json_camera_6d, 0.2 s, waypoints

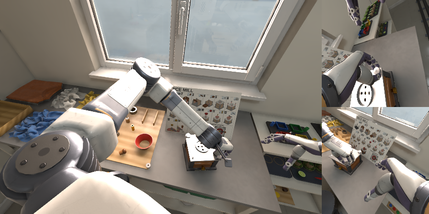R 469 192 568, -43 70 57, -17 -68 71, 96, tips 15 -12 123, 21 106 124, 4 106 125, -13 107 122, -28 104 102. L 278 234 660, -1 72 69, -94 22 -25, 17, tips 15 -31 124, 24 -63 125, 6 -63 125, -10 -41 57, -22 -41 52. Base. Camera 754, 0 -72 -69
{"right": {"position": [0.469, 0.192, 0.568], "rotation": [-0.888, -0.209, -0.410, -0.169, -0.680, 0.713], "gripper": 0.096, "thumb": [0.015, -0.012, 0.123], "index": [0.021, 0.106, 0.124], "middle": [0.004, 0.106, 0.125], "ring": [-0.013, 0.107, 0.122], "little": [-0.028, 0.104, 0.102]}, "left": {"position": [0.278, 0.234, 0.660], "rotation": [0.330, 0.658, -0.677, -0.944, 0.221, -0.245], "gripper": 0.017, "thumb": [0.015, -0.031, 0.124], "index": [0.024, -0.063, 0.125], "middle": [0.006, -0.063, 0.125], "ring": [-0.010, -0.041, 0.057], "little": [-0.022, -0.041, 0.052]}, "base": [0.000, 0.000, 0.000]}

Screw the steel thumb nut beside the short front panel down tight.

{"right": {"position": [0.469, 0.192, 0.567], "rotation": [-0.890, -0.209, -0.405, -0.164, -0.682, 0.712], "gripper": 0.096, "thumb": [0.015, -0.012, 0.123], "index": [0.021, 0.106, 0.124], "middle": [0.004, 0.106, 0.125], "ring": [-0.013, 0.107, 0.122], "little": [-0.028, 0.104, 0.102]}, "left": {"position": [0.278, 0.234, 0.660], "rotation": [-0.212, 0.678, -0.704, -0.977, -0.149, 0.151], "gripper": 0.003, "thumb": [0.016, -0.045, 0.119], "index": [0.023, -0.057, 0.123], "middle": [0.006, -0.057, 0.122], "ring": [-0.010, -0.042, 0.056], "little": [-0.021, -0.041, 0.052]}, "base": [0.000, 0.000, 0.000]}
